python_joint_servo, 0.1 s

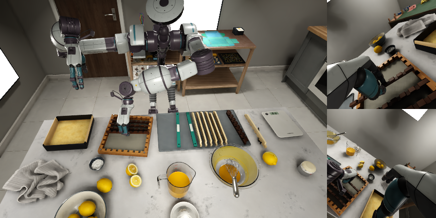R joints 98 84 -33 117 -94 93 -150, 572 -475 364, 0 -1 -100, 100 0 0, 119, tips 21 -14 152, 30 130 154, 6 130 155. L joints 129 -1 -107 93 58 -72 93, 699 -287 60, 6 4 -100, -98 18 -5, 6, tips 21 -46 153, 30 -72 154, 6 -72 154. Torso joints 424. Base. Camera 1414 -140 913, -71 8 -70, 10 99 0
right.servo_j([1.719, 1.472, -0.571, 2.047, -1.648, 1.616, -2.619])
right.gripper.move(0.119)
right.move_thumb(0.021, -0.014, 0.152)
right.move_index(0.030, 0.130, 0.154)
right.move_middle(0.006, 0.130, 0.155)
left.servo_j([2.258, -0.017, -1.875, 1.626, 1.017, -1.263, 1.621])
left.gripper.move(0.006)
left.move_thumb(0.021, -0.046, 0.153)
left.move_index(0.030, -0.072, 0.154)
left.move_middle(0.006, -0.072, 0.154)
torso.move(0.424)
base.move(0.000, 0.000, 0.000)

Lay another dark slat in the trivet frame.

left.servo_j([2.257, -0.012, -1.874, 1.637, 1.008, -1.263, 1.633])
left.gripper.move(0.000)
left.move_thumb(0.022, -0.055, 0.150)
left.move_index(0.030, -0.065, 0.152)
left.move_middle(0.006, -0.069, 0.152)
